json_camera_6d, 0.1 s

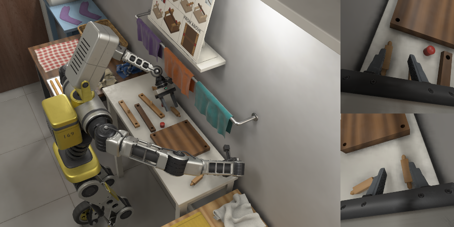R 210 241 1799, -34 5 94, 89 -31 34, 50. L 7 -34 2078, 39 92 9, -82 39 -42, 50. Base. Camera 1485, 1 -71 -70
{"right": {"position": [0.210, 0.241, 1.799], "rotation": [-0.305, -0.951, -0.054, 0.891, -0.305, 0.336], "gripper": 0.050}, "left": {"position": [0.007, -0.034, 2.078], "rotation": [0.416, -0.091, -0.905, -0.822, 0.389, -0.417], "gripper": 0.050}, "base": [0.000, 0.000, 0.000]}

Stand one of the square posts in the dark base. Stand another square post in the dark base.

{"right": {"position": [0.220, 0.241, 1.812], "rotation": [-0.306, -0.950, -0.052, 0.892, -0.306, 0.333], "gripper": 0.050}, "left": {"position": [0.023, -0.036, 2.086], "rotation": [0.415, -0.091, -0.905, -0.821, 0.392, -0.416], "gripper": 0.050}, "base": [0.000, 0.000, 0.000]}
